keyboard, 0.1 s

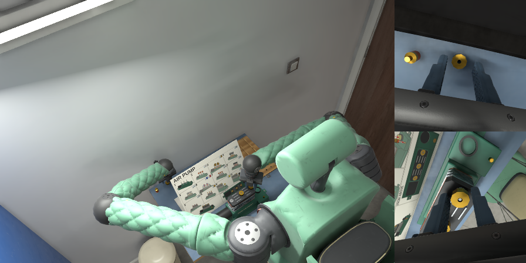R 127 1483 849, 0 100 0, 96 0 -28, 32. L -343 1585 983, -14 96 23, 85 0 53, 38. Base. Camera 1636, -8 76 64, 99 10 0

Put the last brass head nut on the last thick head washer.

R> q6
